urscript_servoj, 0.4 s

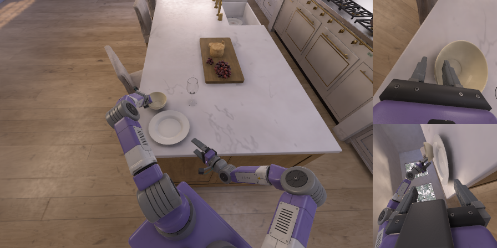R joints -7 81 21 109 123 43 -115, 336 277 1028, 9 97 -21, -2 -21 -98, 94. L joints 74 55 24 64 119 -18 47, 370 763 979, 34 46 -82, 90 -41 13, 40. Torso joints 390. Camera 22 49 1818, 41 38 -83, 69 -73 0
servoj([-0.1194, 1.4090, 0.3679, 1.9107, 2.1397, 0.7424, -2.0004]) # right
rq_move(0) # right
servoj([1.2856, 0.9531, 0.4134, 1.1158, 2.0691, -0.3150, 0.8172]) # left
rq_move(147) # left
set_torso([0.390])

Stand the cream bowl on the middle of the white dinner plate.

servoj([1.2857, 0.9529, 0.4140, 1.1157, 2.0696, -0.3161, 0.8171]) # left
rq_move(255) # left
